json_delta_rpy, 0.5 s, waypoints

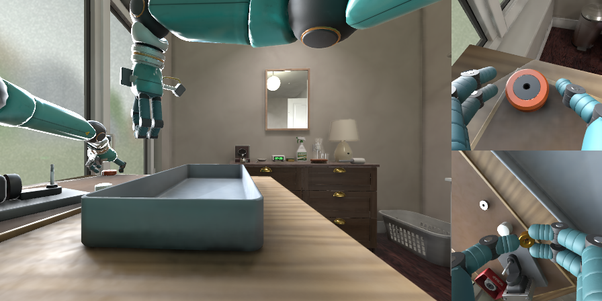R 523 248 142, 20 22 -95, -61 -73 -30, 9, tips 0 -16 129, 12 10 131, -12 10 130. L 820 597 35, 71 39 -59, 39 -91 -13, 69, tips 0 44 146, 12 -43 147, -12 -43 147. Base. Head 8 0. Camera 173 13 115, 99 14 0, 14 -99 0

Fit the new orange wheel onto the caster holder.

{"right": {"position": {"x": 0.0, "y": -0.1, "z": 0.2}, "grip": 0.05, "thumb": {"thumb_x": 0.0, "thumb_y": 0.9, "thumb_z": -0.2}, "index": {"index_x": 0.0, "index_y": -1.0, "index_z": -0.3}, "middle": {"middle_x": 0.0, "middle_y": -1.2, "middle_z": -0.5}}, "left": {"position": {"x": 0.0, "y": 0.0, "z": -2.8}, "rotation": {"roll": 0.1, "pitch": 0.0, "yaw": 0.0}, "grip": 0.37, "thumb": {"thumb_x": 0.0, "thumb_y": -12.0, "thumb_z": 0.0}, "index": {"index_x": 0.0, "index_y": 12.3, "index_z": 0.0}, "middle": {"middle_x": 0.0, "middle_y": 12.3, "middle_z": 0.0}}}
